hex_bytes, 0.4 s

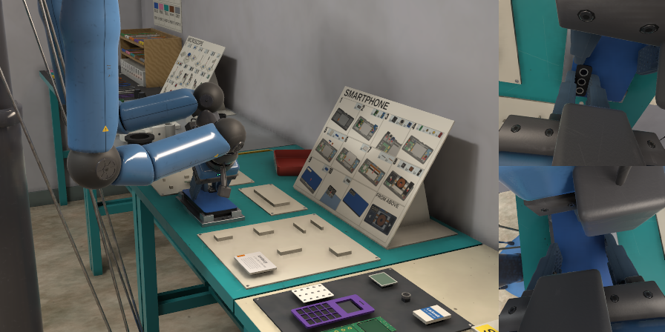R -103 542 1487, -26 78 57, 91 0 42, 60. L -99 547 1543, 0 100 0, -91 0 -41, 19. Base. Camera 585, 0 31 95, 100 0 0

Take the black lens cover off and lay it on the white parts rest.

8008008008008008005C98088047AB800800800D91800800800
